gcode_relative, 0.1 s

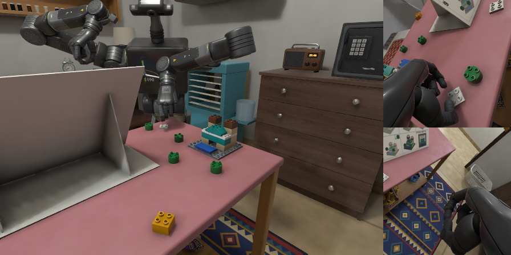R 357 -241 233, 0 0 -100, 87 -50 -1, 0, tips 18 42 104, 22 51 106, 7 44 63, -10 42 56, -22 41 51. L 410 63 29, 0 0 -100, -100 -8 0, 13, tips 17 -26 105, 18 -64 106, 6 -43 73, -10 -40 65, -21 -39 59. Base. Camera 1223 198 317, -93 -3 -36, -3 100 0

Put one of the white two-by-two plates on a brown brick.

T1 M100 (thumb) -0.3 -2.0 1.0
T1 M100 (index) -0.4 2.3 1.4
T2 G91 G1 X-0.1 Y0.0 Z-2.1 A0.0 B0.0 C0.0 S14.2
